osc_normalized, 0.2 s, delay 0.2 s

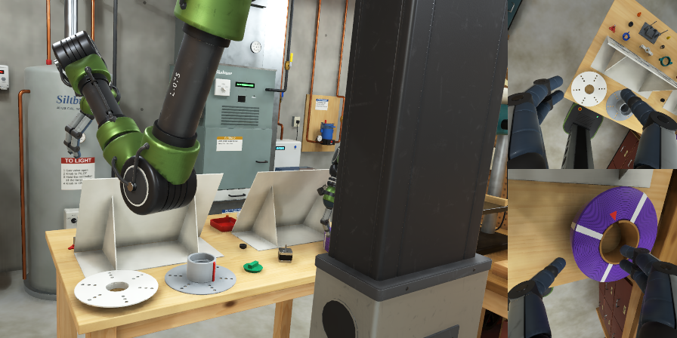R 514 -492 957, 2 -31 -95, 5 -95 31, 80, tips 0 -49 146, 12 48 147, -12 48 146. L 558 297 1230, 33 5 -94, 39 -91 9, 84, tips 0 51 146, 12 -50 147, -12 -50 147. Base. Camera -481 509 1379, 83 -53 -17, -53 -85 7

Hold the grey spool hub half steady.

[0.002, 0.002, -0.082, 0.000, 0.000, 0.000, -0.27, 0.000, 0.000, 0.000, 0.000, 0.000, 0.000, 0.000, 0.000, 0.000, -0.002, 0.001, 0.001, 0.000, 0.000, 0.000, -0.34, 0.000, 0.000, 0.000, 0.000, 0.000, 0.000, 0.000, 0.000, 0.000, 0.000, 0.000, 0.000]
